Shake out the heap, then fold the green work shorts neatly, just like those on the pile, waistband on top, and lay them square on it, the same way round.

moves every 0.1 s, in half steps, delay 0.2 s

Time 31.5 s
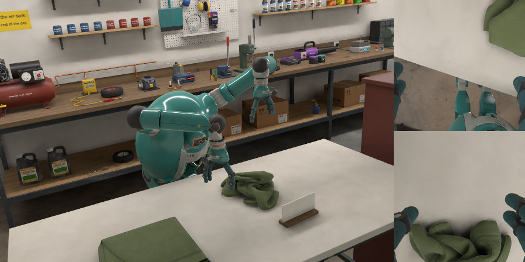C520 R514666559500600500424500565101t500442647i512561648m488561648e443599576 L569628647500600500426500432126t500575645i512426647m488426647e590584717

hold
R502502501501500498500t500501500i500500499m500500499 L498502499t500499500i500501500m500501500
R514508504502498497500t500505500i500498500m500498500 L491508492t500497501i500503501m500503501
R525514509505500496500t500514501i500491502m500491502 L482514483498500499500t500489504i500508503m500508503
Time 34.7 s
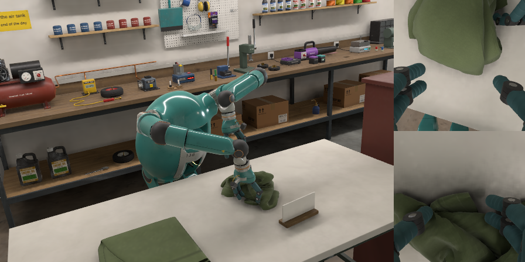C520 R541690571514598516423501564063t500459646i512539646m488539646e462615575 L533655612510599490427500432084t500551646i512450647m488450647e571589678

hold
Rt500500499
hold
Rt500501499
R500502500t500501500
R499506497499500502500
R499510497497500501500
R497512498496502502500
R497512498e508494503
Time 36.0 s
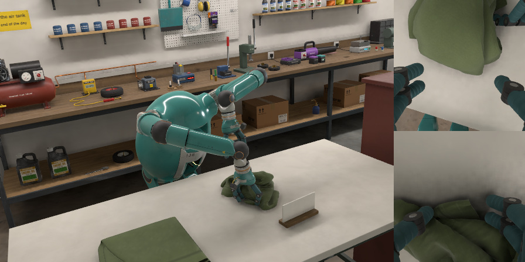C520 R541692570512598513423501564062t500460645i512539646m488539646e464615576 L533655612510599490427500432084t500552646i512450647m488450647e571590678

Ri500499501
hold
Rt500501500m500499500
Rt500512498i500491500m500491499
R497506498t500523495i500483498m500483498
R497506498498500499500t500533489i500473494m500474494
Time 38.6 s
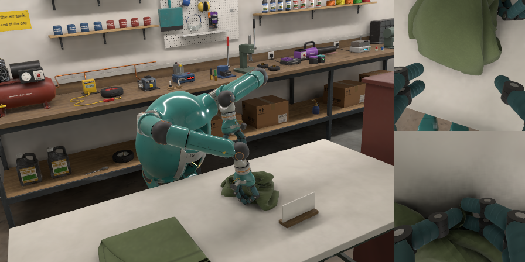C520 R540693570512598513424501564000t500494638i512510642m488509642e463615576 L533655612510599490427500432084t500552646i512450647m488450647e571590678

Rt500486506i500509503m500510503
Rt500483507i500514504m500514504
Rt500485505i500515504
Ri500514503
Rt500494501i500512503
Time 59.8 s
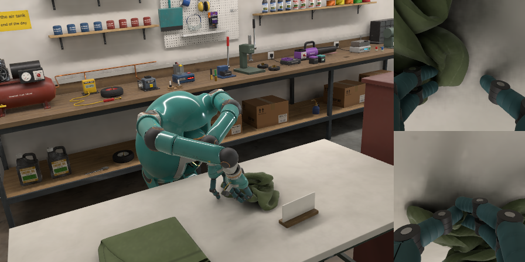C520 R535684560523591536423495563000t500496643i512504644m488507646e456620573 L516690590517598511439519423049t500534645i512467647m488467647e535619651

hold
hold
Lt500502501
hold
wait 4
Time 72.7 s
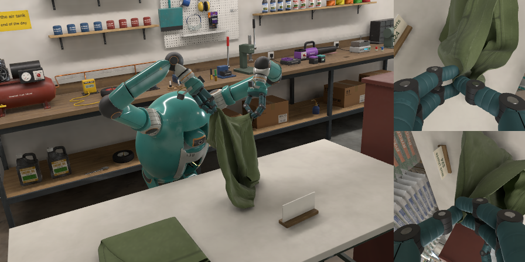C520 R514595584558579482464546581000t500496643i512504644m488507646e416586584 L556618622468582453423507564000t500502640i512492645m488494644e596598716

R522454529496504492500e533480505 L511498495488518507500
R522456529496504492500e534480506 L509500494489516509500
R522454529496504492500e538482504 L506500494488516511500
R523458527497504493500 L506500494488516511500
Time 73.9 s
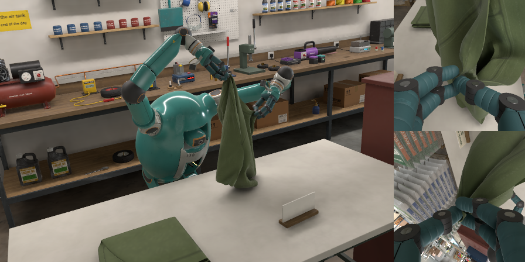C520 R529569601567567469479557580000t500496643i512504644m488508646e438574589 L559618619435558452450514585000t500502640i512492645m488494644e601614715

hold
R498498499t500511494i500491496m500488494 L498500499
Rt500514493i500489495m500485493
Rt500517491i500487494m500483492
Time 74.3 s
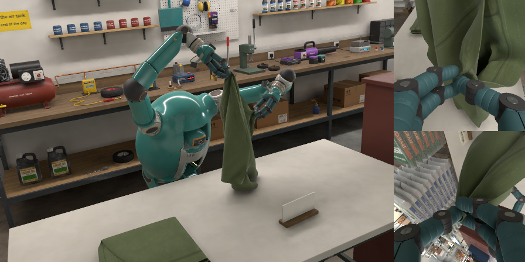C520 R529568602568567469480557579000t500496643i512504644m488508646e439574590 L559617619433557452450514586000t500502640i512492645m488494644e601615715

Rt500519488i500485492m500481490
Rt500522486i500482490m500478488
R500500500t500523485i500481490m500476488
Ri500483490
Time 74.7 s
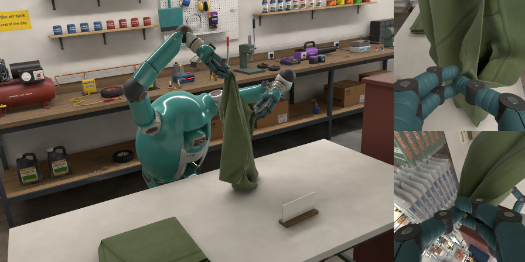C520 R529568602568567469480557579000t500497642i512502644m488508646e439574590 L559617619433557452450514586000t500502640i512492645m488494644e601615715

Rm500476487
hold
hold
hold
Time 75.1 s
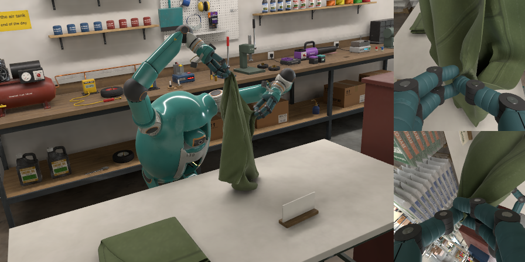C520 R529568602568567469480557579000t500497642i512501644m488508646e439574590 L559617619433557452450514586000t500502640i512492645m488494644e601615715

hold
hold
hold
hold
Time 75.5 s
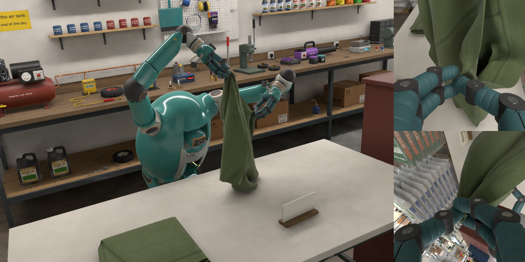C520 R529568602568567469480557579000t500497642i512501644m488508646e439574590 L559617619433557452450514586000t500502640i512492645m488494644e601615715

hold
hold
hold
hold
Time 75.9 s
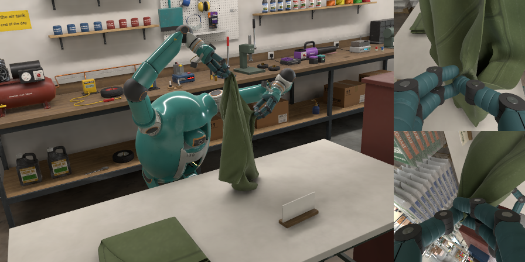C520 R529568602568567469480557579000t500497642i512501644m488508646e439574590 L559617619433557452450514586000t500502640i512492645m488494644e601615715

hold
hold
hold
hold
hold
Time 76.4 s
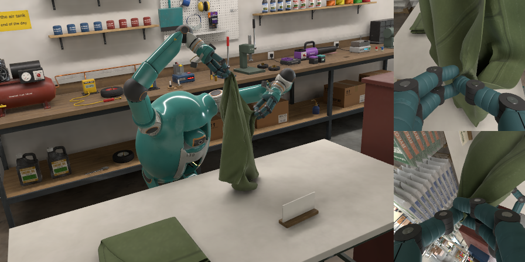C520 R529568602568567469480557579000t500497642i512501644m488508646e439574590 L559617619433557452450514586000t500502640i512492645m488494644e601615715

hold
hold
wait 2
Lt500485491i500519491m500516492
Lt500496498i500509496m500506497
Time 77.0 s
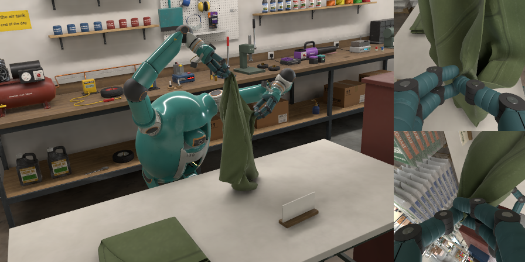C520 R529568602568567469480557579000t500497642i512501644m488508646e439574590 L559617619433557452450514586000t500502640i512492645m488494644e601615715

Lt500509504i500498500m500495501
Lt500514505i500493501m500491502
Lt500515506i500493501m500490502
Lt500511503m500493501
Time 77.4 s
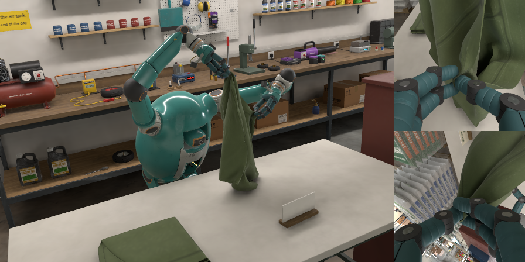C520 R529568602568567469480557579000t500497642i512501644m488508646e439574590 L559617619433557452450514586001t500509643i512489646m488490645e601615715

Lt500503501i500498500m500498501
hold
Lt500501499i500498500m500498500
hold
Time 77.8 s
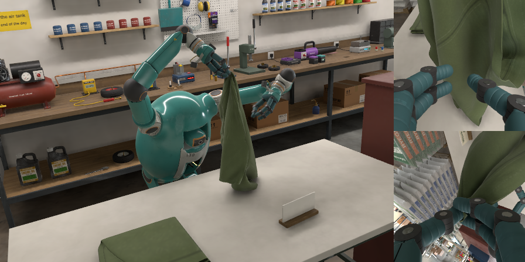C520 R529568602568567469480557579000t500497642i512501644m488508646e439574590 L559617619433557452450514586016t500518646i512485647m488484647e601615715

Li500498500
Lt500501500
Lt500503500i500496500m500496500
hold
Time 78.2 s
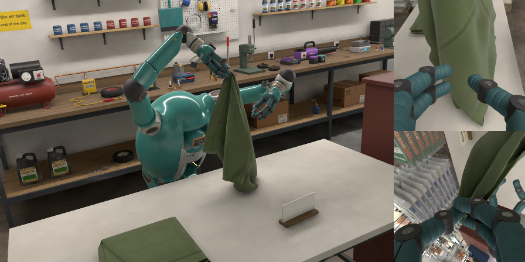C520 R529568602568567469480557579000t500497642i512501644m488508646e439574590 L559617619433557452450514586019t500519645i512483647m488483647e601615715

hold
hold
Lt500503500i500498500m500498500
Li500498500m500498500
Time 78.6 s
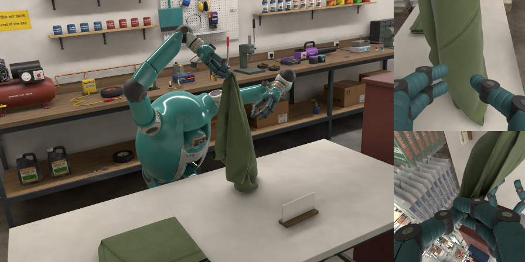C520 R529568602568567469480557579000t500497642i512501644m488508646e439574590 L559617619433557452450514586025t500522645i512479647m488479647e601615715

hold
hold
L505492503t500503500i500497500m500497500e499488502
L515478510
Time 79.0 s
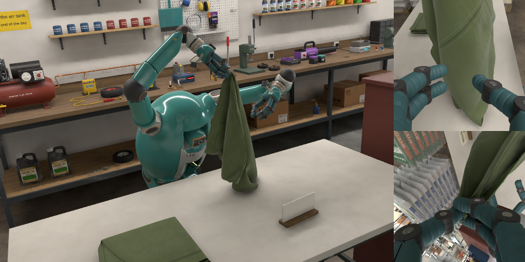C520 R529568602568567469480557579000t500497642i512501644m488508646e439574590 L559617619433557452450514586030t500524645i512477647m488477647e601615715

L523472516t500504500i500495500m500495500
L524476518
L522482517t500505500i500495500m500495500
L520490516
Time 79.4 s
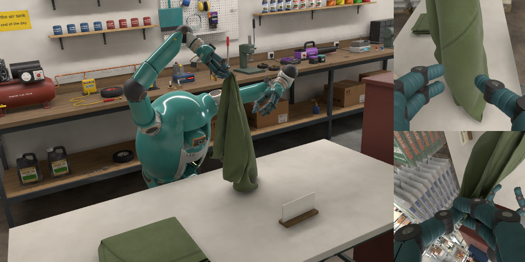C520 R529568602568567469480557579000t500497642i512501644m488508646e439574590 L563613621433557452450514586038t500528645i512473647m488473647e601612717

L520496516t500505500i500495500m500495500
L521502519499502504500
L519510518500502507500t500505500i500495500m500495500
L519522518500502507500
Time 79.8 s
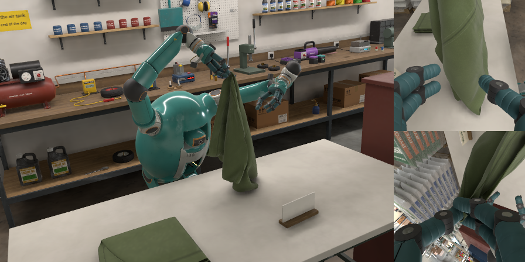C520 R529568602568567469480557579000t500497642i512501644m488508646e439574590 L568611625432556452451514586048t500533645i512468647m488468647e601613719

L519528518500502507500t500505500i500495500m500495500
L519534518500502507500
L518542519500504507500t500505500i500495500m500495500
L518550519500502507500e505522525
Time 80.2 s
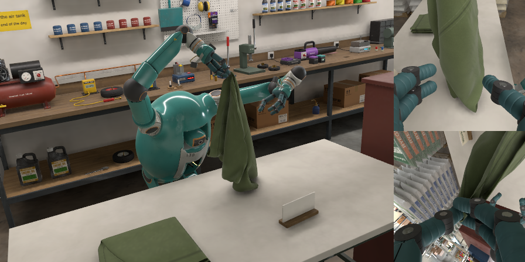C520 R529568602568567469480557579000t500497642i512501644m488508646e439574590 L572617629429552453451511587057t500538645i512463647m488463647e602618724

L519558518500502507500t500505500i500495500m500495500
L517564518500502507500m500496500
L512554515500502507500
L506524506
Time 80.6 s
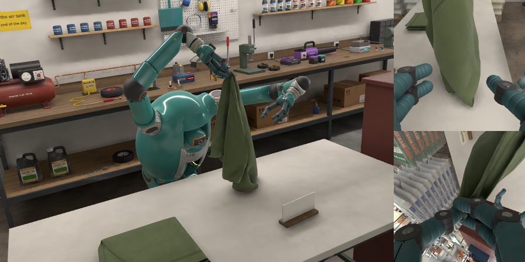C520 R529568602568567469480557579000t500497642i512501644m488508646e439574590 L576629633425548454452508587067t500543645i512459647m488459647e603624729

L502504501
hold
L500500500
hold
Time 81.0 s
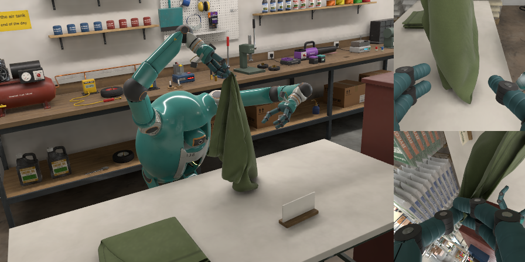C520 R529568602568567469480557579000t500497642i512501644m488508646e439574590 L577632634424547455453508588069t500544645i512458647m488457647e603626730

hold
hold
hold
hold
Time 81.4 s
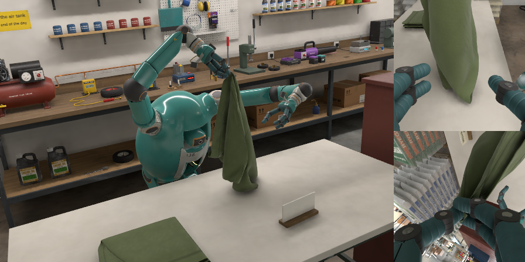C520 R529568602568567469480557579000t500497642i512501644m488508646e439574590 L577632634424547455453508588069t500544645i512458647m488457647e603626730

hold
hold
hold
hold
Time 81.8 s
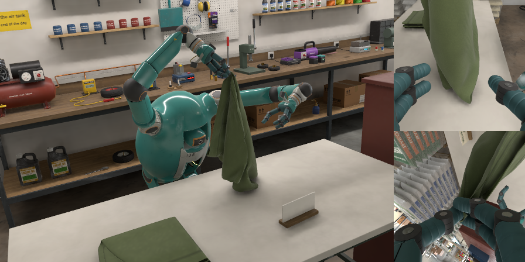C520 R529568602568567469480557579000t500497642i512501644m488508646e439574590 L577632634424547455453508588069t500544645i512458647m488457647e603626730

R500498500501500498500
R501498498503506495500 L497500501500496500500
R502498497504510493500 L493502503500494500500
R502498497507514493500t500520487i500486492m500478489 L492502504499492502500
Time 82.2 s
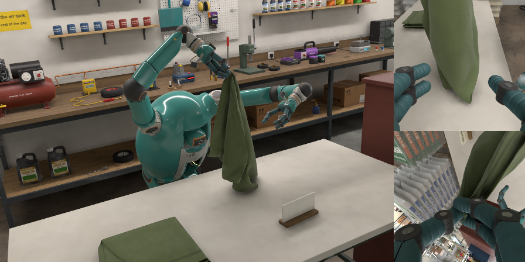C520 R529568602568566468482557580000t500497642i512501644m488508646e439574590 L577632634425547454452508587069t500544645i512458647m488457647e603626731

R505498496507516493500t500523485i500484491m500476487 L492500504499490502500
R505498496508516491500 L491502503499488502500
R505498496509518489500 L489502505501488503500
R504498493509520489500 L489502505501488503500
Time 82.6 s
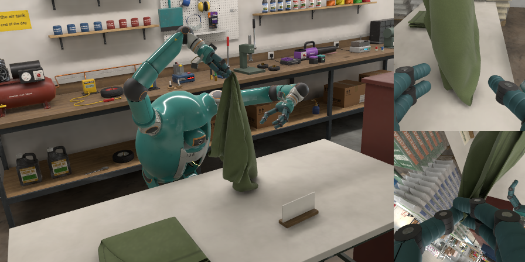C520 R530568601568564465494553585000t500497642i512501644m488508646e439574590 L575633635428546448445508583069t500544645i512458647m488457647e603625736

R506498494509522489500 L489502505499486502500
R506496494511522488500 L488502504499486502500
R506496494513522487500 L487502506499486502500
R507498493513524487500 L487502506499486502500
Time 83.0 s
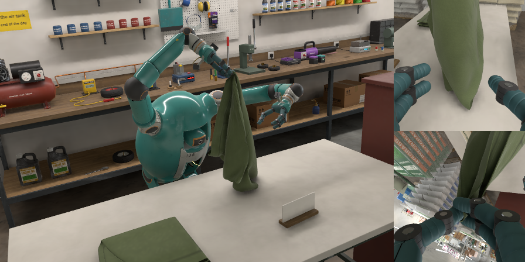C520 R532567599567562458513546588000t500497642i512501644m488508646e440573591 L572633635433544441437507577069t500544645i512458647m488457647e603624742

R509498494511526488500 L487502506501484503500
R509496494512526486500 L487502506499484504500
R507496493512526486500 L487502506498484503500
R508498491513526487500e507490512 L485502504499484502500
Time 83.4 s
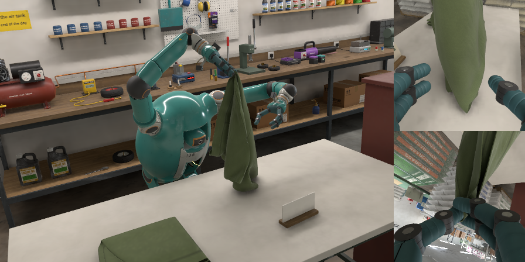C520 R533567597564559452533535588000t500497642i512501644m488508646e443572592 L570634636439543433428506569069t500544645i512458647m488457647e601622749

R509498494513526487500 L485502504499484502500e488476528
R507496493512526486500i500485491 L486502507501484503500e488474528
R507496493513526485500 L486502507501484503500e489482527
R507498493513526485500 L485504504498484503500
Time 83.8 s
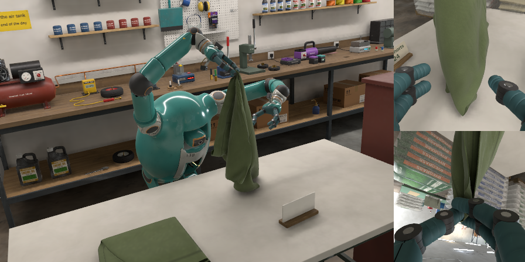C520 R535566595560558445553522582000t500498642i512499643m488508646e445570594 L566634637447542426420505560069t500544645i512458647m488457647e599618755

R508498491512526486500 L485502504498484503500
R509498494513524487500 L487502506501484503500
R509498494513524487500 L485502504499484502500
R507496493511524488500 L485502504499484502500
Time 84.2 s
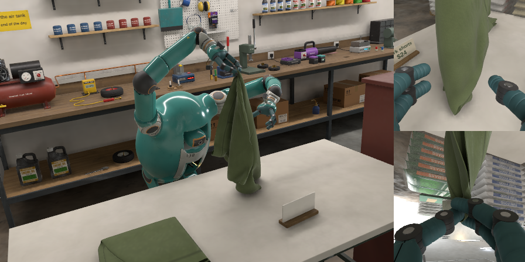C520 R537566594555558440570508571000t500498642i512499643m488508646e449569596 L563635638456540420413503549069t500544645i512458647m488457647e597615759

R507496493511524488500 L487502506499486502500
R507498493511522488500 L487502506501486503500
R509498494509520489500 L487502506501486503500
R506498494509520489500 L488502504499488502500
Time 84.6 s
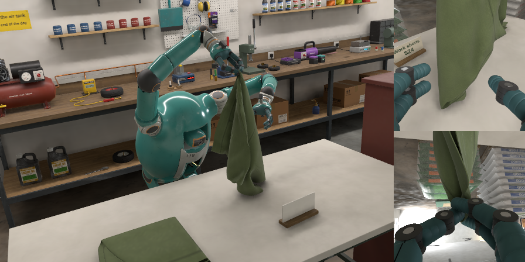C520 R538566592549559436581497559000t500498642i512498643m488508646e452568598 L561636639464539415408503540069t500544645i512458647m488457647e595612762

R505498496509520489500 L488502504499490502500
R506498494508518491500 L488502504501490503500
R506498494507516493500 L491502503501490503500
R505498496506514492500 L491502503499490502500
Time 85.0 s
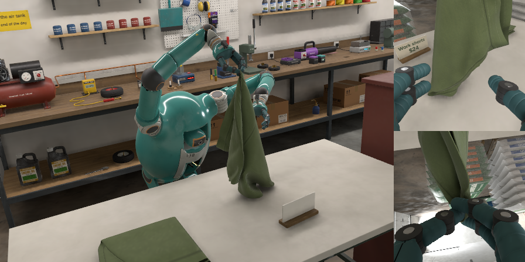C520 R540565590543560433588486544000t500498642i512498643m488508646e457567600 L558636640472538412405501530069t500544645i512458647m488457647e594610763

R504498498506512492500 L492500502499492502500
hold
hold
R500498500500502500500
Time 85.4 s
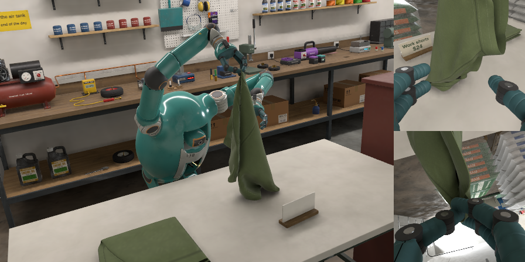C520 R541565590541561432591480536000t500498642i512498643m488508646e459567602 L557636640477537410403500525069t500544645i512458647m488457647e594610763

hold
R500498500500500500500
hold
hold
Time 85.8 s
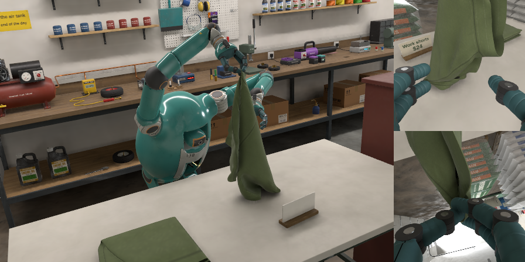C520 R541565590540561432591480535000t500498642i512499643m488508646e459566602 L557636640477537410403500525069t500544645i512458647m488457647e594610763

hold
R499500502
hold
hold
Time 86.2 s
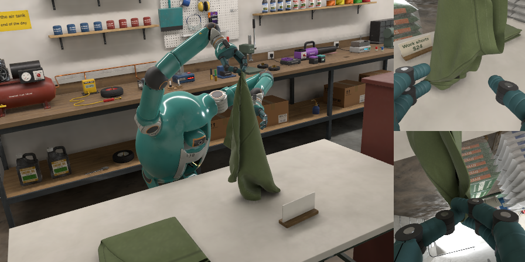C520 R541565590540561432591480536000t500498642i512498643m488508646e459567602 L557636640477537410403500525069t500544645i512458647m488457647e594610763

hold
hold
hold
hold
hold
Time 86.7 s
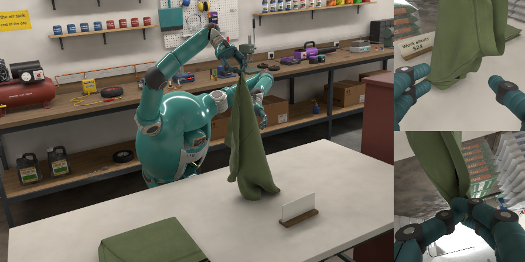C520 R541565590540561432591480535000t500498642i512498643m488508646e459567602 L557636640477537410403500525069t500544645i512458647m488457647e594610763

hold
hold
hold
hold
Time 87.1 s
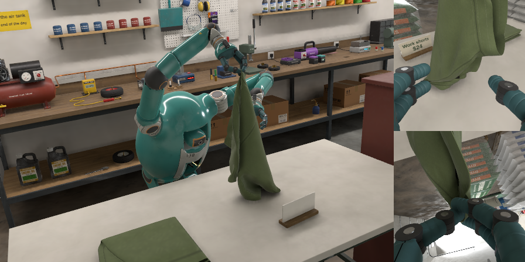C520 R541565590540561432591480535000t500498642i512498643m488508646e459567602 L557636640477537410403500525069t500544645i512458647m488457647e594610763

hold
hold
hold
hold
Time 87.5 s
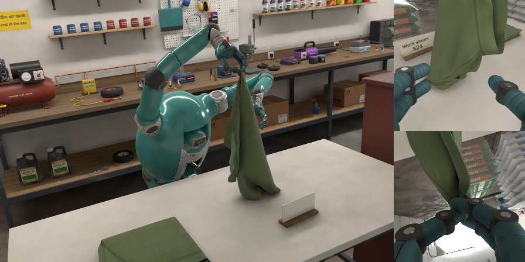C520 R541565590540561432591480535000t500498642i512498643m488508646e459567602 L557636640477537410403500525069t500544645i512458647m488457647e594610763

hold
hold
hold
L483496486507494500500
